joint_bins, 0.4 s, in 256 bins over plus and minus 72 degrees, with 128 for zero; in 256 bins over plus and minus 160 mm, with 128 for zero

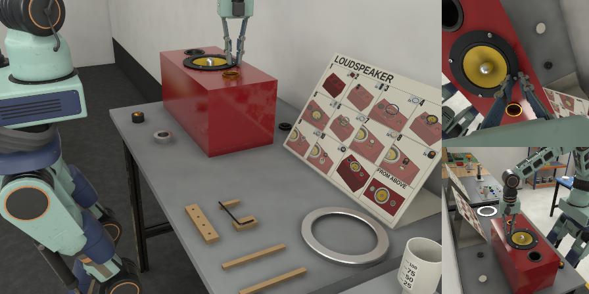R joints -30 39 -30 90 23 57 96, 565 80 226, 0 0 -100, 97 -24 0, 17. Torso joints 396. Base. Camera 16 -979 549, 38 80 -47, 90 -43 0

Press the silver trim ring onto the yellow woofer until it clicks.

129 124 127 128 126 132 126 78 128 128 128 128
